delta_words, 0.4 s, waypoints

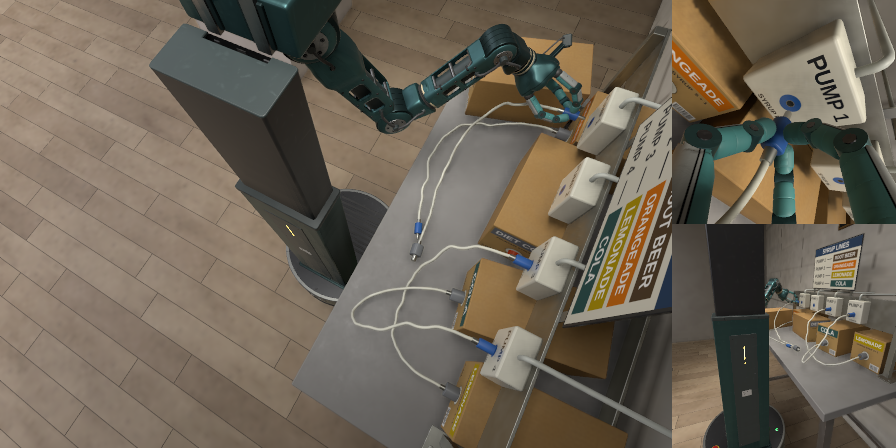R 453 771 530, 70 43 -57, -34 -51 -79, 12, tips 0 -17 150, 8 4 149, -15 9 151. Base. Camera 1028, -11 94 33, 99 11 0

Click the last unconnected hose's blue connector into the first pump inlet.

R right 2 down 2 near 2 tipaway 1 ccw 1 tipleft 2 close 12t498525484i496497498m526475475 B500500500
